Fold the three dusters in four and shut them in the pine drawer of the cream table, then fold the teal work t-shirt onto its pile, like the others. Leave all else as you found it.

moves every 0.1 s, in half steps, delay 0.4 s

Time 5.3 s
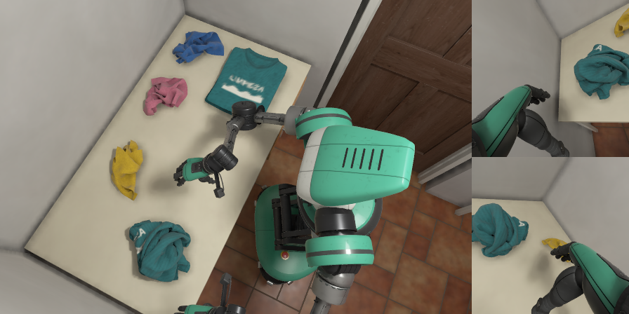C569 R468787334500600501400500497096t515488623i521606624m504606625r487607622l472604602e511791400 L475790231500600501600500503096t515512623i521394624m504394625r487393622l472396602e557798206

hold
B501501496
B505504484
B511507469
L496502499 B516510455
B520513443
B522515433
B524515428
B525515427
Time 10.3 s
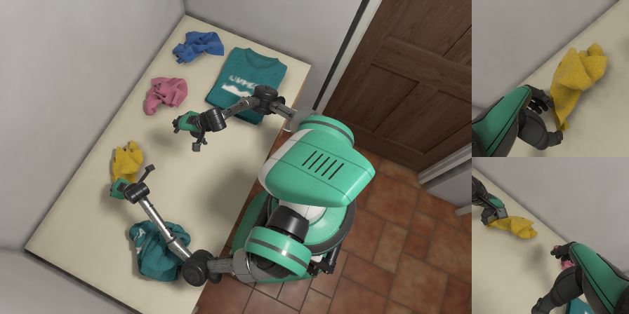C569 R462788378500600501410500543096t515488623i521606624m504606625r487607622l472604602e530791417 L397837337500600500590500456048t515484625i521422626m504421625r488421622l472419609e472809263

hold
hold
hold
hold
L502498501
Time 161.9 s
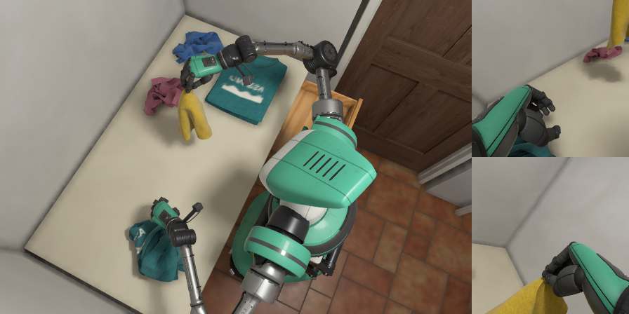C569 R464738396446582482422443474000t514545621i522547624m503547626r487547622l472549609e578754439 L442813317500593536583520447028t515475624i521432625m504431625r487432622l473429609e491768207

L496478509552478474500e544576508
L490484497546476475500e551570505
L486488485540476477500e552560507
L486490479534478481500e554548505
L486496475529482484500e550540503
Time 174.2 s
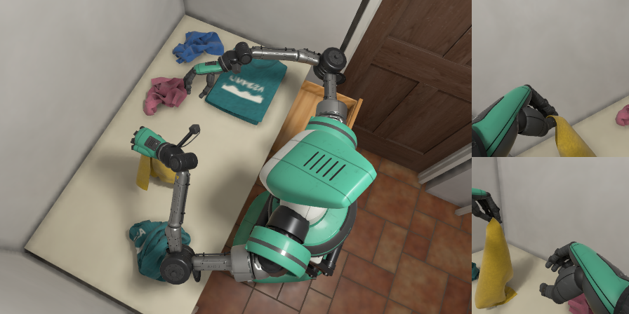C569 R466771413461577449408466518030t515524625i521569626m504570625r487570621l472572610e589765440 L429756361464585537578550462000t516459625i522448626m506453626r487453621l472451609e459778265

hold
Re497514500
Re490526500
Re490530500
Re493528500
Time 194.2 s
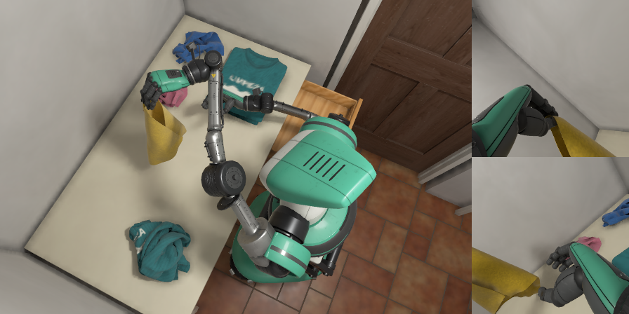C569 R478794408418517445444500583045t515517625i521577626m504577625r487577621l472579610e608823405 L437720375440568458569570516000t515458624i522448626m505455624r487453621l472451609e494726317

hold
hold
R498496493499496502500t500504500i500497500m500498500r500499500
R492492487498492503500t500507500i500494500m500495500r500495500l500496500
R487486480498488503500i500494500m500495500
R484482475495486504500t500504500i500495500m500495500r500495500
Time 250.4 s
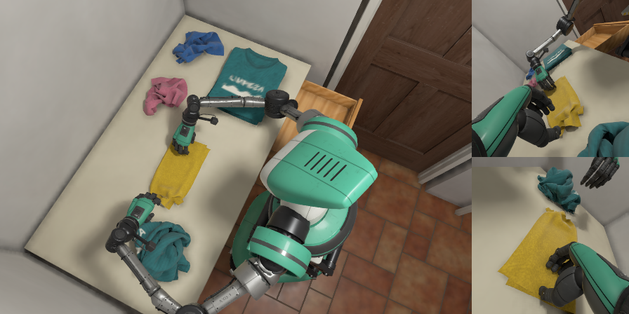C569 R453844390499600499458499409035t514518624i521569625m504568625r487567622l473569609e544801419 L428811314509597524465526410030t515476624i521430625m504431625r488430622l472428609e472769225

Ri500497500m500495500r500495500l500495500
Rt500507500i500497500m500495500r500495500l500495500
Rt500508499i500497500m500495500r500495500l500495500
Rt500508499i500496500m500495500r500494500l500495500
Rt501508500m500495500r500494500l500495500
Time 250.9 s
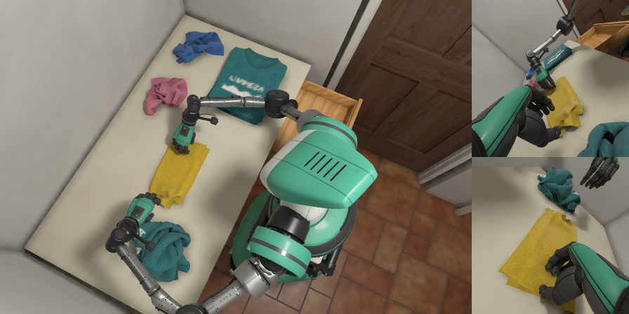C569 R453844390499600499457499410026t515522625i521564625m504561625r487559622l473561609e544801419 L428811314509597524465526410030t515476624i521430625m504431625r488430622l472428609e472769225

Ri500496500m500495500r500494500l500494500
Rt501506500i500496500m500495500
Rt501501499i500496500m500495500
Ri500496500m500495500
Ri500496500m500497500
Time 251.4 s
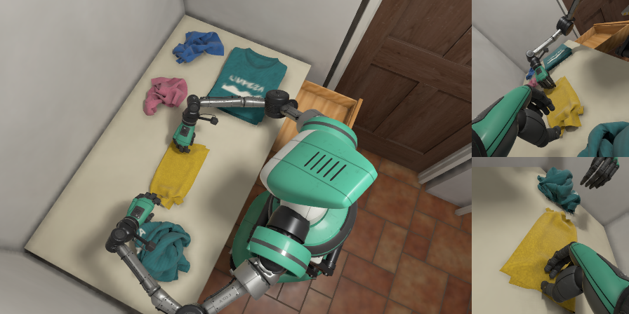C569 R453844390499600499457498410012t514529625i521559625m504553625r487550622l472553610e544801419 L428811314509597524465526410030t515476624i521430625m504431625r488430622l472428609e472769225

Ri500496500
Ri500495500
R500508500i500495500
Rt500502500i500497499
Rt502516496i499494497m500496498
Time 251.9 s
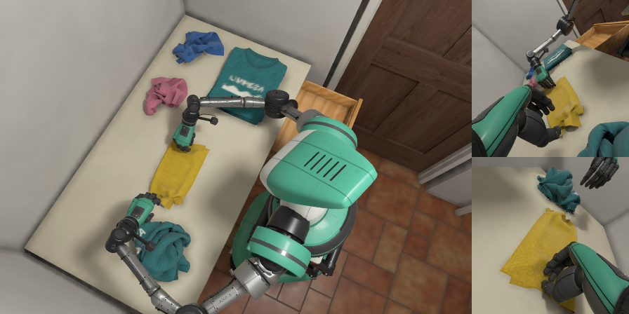C569 R453844390498600499458498409006t515529624i521554625m504547626r487547622l473549609e544801419 L428811314509597524465526410030t515476624i521430625m504431625r488430622l472428609e472769225

Rt503529489i499488494m501492495
R500508500t505535484i498484492m501490494
R500508500i497485492
Ri495486493m500494496
Rt505527486i497483491
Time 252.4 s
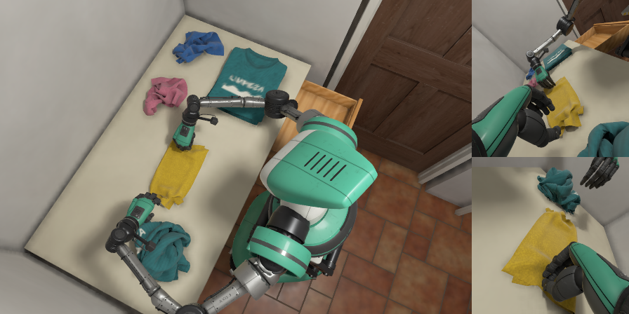C569 R453844390499600499458498409000t515536623i521546624m504545624r487547622l473549609e544801419 L428811314509597524465526410030t515476624i521430625m504431625r488430622l472428609e472769225

Rt505527486i497482491
R500510500
hold
Rt506527486i497481490
hold
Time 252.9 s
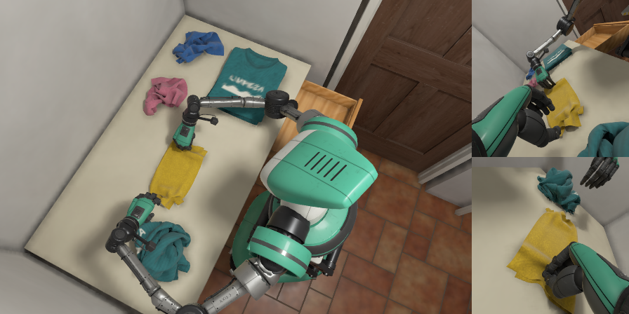C569 R453845390498600498458498409000t514543621i521547624m503543623r487547622l473549609e544802419 L428811314509597524465526410030t515476624i521430625m504431625r488430622l472428609e472769225

R500508500
Rt506528485
hold
hold
R502510501
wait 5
R500498500
R500492497
R498482496
R498470496m502493496
R501464496
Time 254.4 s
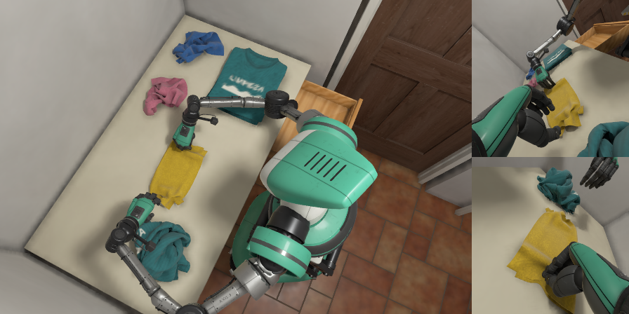C569 R453845390498600498458498410000t513544621i521546624m503543623r487547622l473549609e544802419 L428811314509597524465526410030t515476624i521430625m504431625r488430622l472428609e472769225

R500476497
Rt506526486i497484491m501497496r500503500l500503500
R500500500l500504500
hold
R500498500t504518490i498487493m500497498
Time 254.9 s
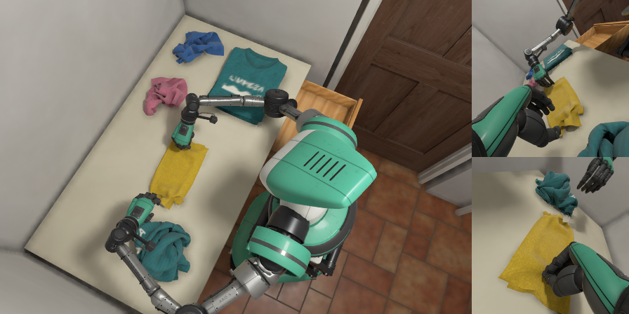C569 R453840389499600498458498409000t514544621i522547624m504544624r487547622l473549609e543800419 L428811314509597524465526410030t515476624i521430625m504431625r488430622l472428609e472769225

R498498496t503511493i499493496m500502500r500505500l499504501
R498498493501500498500t501491500i502511501m499516503r500511500l498512501
R496500489504500498500t500471503i503526502m498529504r500523501l499521501
R494498485507500498500t500466504i501525502m499529503r500524500l500520500
R494498485t500477502i500519500m501516500
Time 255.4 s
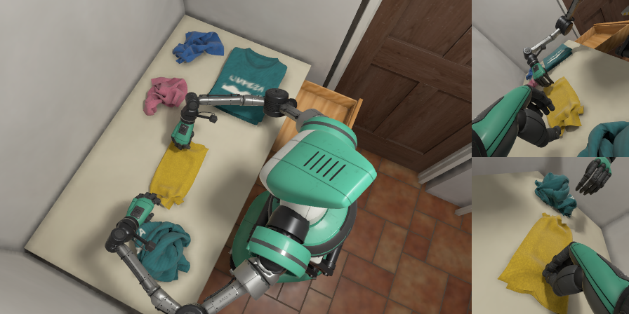C569 R453838389499600498458498410000t513546621i520550625m503546623r487550622l473553609e543800419 L428811314509597524465526410030t515476624i521430625m504431625r488430622l472428609e472769225

R494498488504500498500m502507499l501509498
hold
R500500497t501500500i499501499m501501499
Ri499499499l500501500
Rt501501501
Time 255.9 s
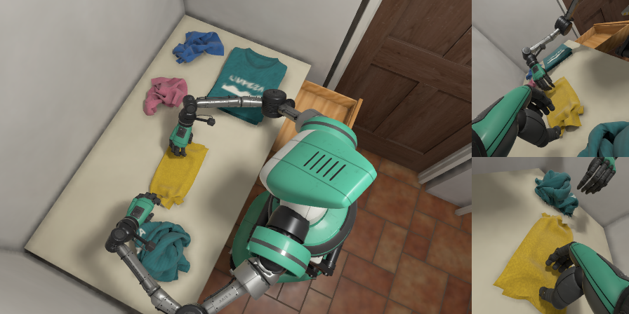C569 R451838386500600502457502409048t514515624i522577627m502578627r487578622l472577610e540799418 L428811314509597524465526410030t515476624i521430625m504431625r488430622l472428609e472769225

hold
Rt500501501
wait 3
R500504500
R500508500
R500516500
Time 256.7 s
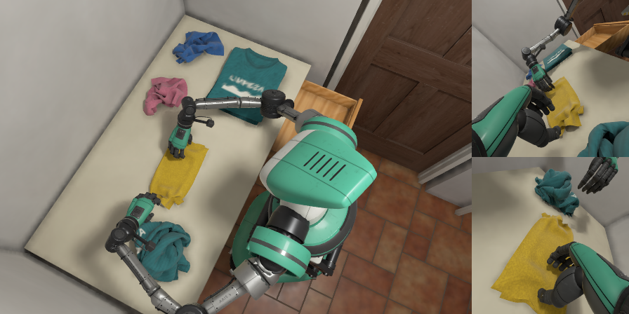C569 R451838385501600503457503410050t515514625i521580625m504580625r487579622l472582609e540799417 L428811314509597524465526410030t515476624i521430625m504431625r488430622l472428609e472769225

R500520500
R500518500
R500512500
hold
hold
hold
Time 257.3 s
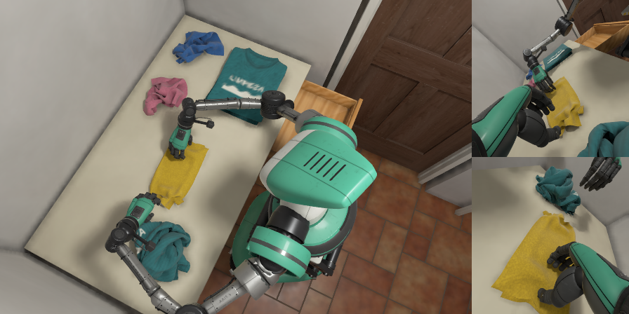C569 R451841385501600503457503410050t515514625i521580625m504580625r487579622l472582609e540800417 L428811314509597524465526410030t515476624i521430625m504431625r488430622l472428609e472769225

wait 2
R500502500
R502506501
R502510501
R500510500
R500508500
R500510500
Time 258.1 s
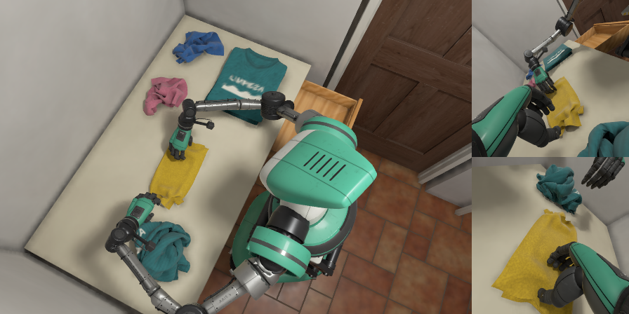C569 R451843385501600503457503410050t515514625i521580625m504580625r487579622l472582609e540800416 L428811314509597524465526410030t515476624i521430625m504431625r488430622l472428609e472769225

R502510501
R502510501
hold
hold
hold
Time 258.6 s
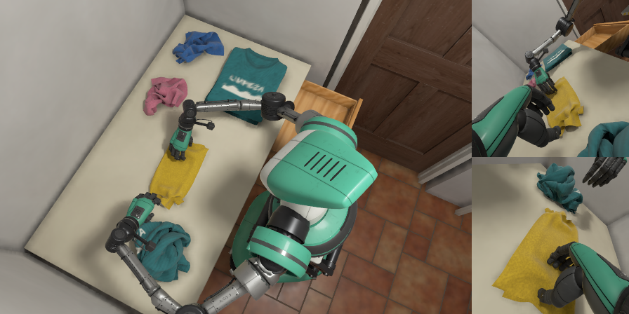C569 R451844385500600502457502410050t515514625i521579625m504579625r487579622l472582609e540801416 L428811314509597524465526410030t515476624i521430625m504431625r488430622l472428609e472769225

hold
Rt501501499m500501501
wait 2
Rm501501501
Rt500505500i500495500m500496500r500495500l500495500
Rm500495500
R502512501t500505501i500495500r500495500l500495500
Ri500495500m500496500r500494500l500495500
Rt500504500i500495500m500496500r500494500l500495500
R500510503502500497500t500504500i500495500m500496500r500494500l500495500
Rt500505500i500495500m500496500r500494500l500495500
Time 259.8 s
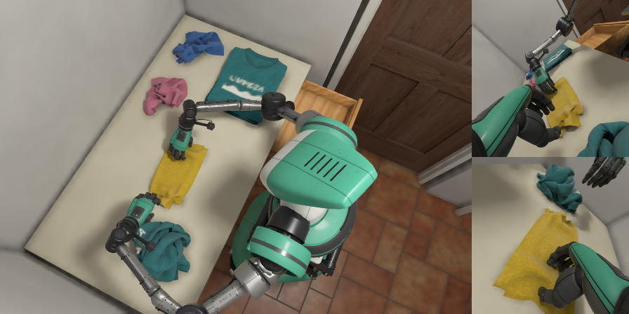C569 R451844385500600502457502409046t515517624i521577625m504577625r487577622l472579609e540801416 L428811314509597524465526410030t515476624i521430625m504431625r488430622l472428609e472769225

Ri500495500m500496500r500494500l500495500
Rt500505500i500495500m500496500r500494500l500495500
Rt500505500i500495500m500496500r500494500l500495500
Rt500506500i500495500m500496500r500494500l500495500
R503510502504500498500t500506500i500495500m500496501r500494500l500495500
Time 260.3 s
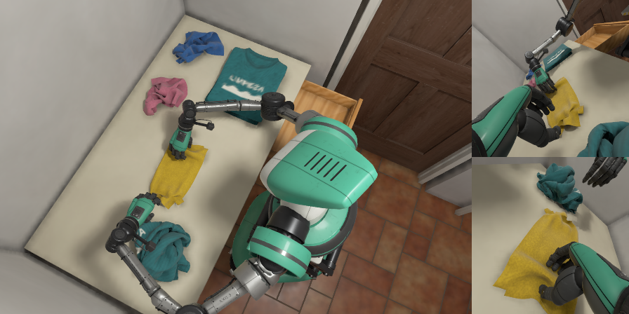C569 R451844385501600502457502410036t515521624i521572625m504571625r487568622l473571609e540801416 L428811314509597524465526410030t515476624i521430625m504431625r488430622l472428609e472769225

Rt500507499i500495500m500496500r500494500l500495500
Rt500507499i500495500m500495500r500494499l500495500
Rt500506500i500495500m500495500r500494499l500495500
R502510504502500497500t500504500i500495500m500495500r501494500l500495500
R502512504t500505500i500494500m500495500l500495500
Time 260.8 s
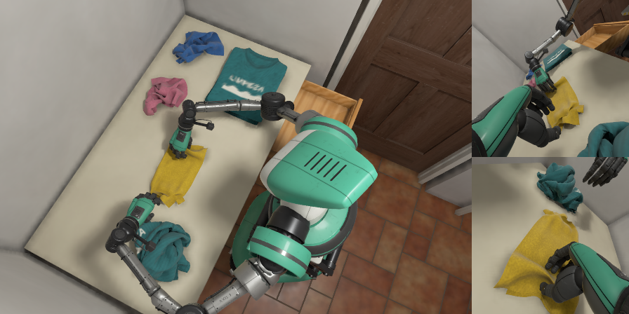C569 R451844385501600503457503410025t515525625i521566625m504565625r487558622l473563609e540801416 L428811314509597524465526410030t515476624i521430625m504431625r488430622l472428609e472769225

R502512504504500498500t500506500i500494500m500495500l500495500
R502512504t500506500i500499500m500495500l500495500
Rt500507499m500495500
Rt500508499i500501499m500494500
Rt500503499m500494499
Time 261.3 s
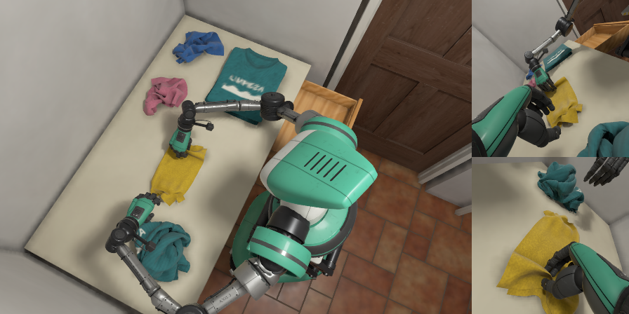C569 R450844385502600504458504410009t515534625i521559626m504557625r488548622l472554609e539801416 L428811314509597524465526410030t515476624i521430625m504431625r488430622l472428609e472769225

Rt500510497i500495499m500497498l500501500
Rt502524490i499487496m501494496
Rt504537482i499481492m501490494
Rt505539479i499479491m501489494
Ri498480491l500499500
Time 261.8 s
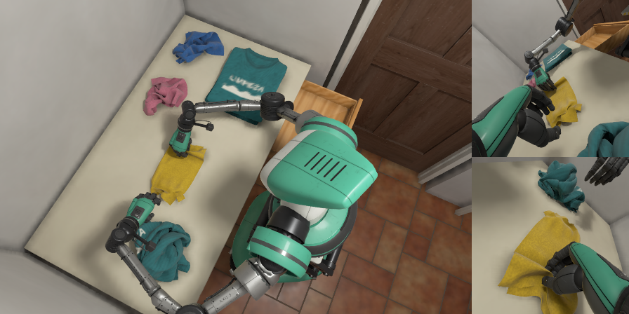C569 R451844385502600505458505410003t515537626i521558625m504551626r488548622l472549609e539800416 L428811314509597524465526410030t515476624i521430625m504431625r488430622l472428609e472769225

hold
hold
hold
hold
hold
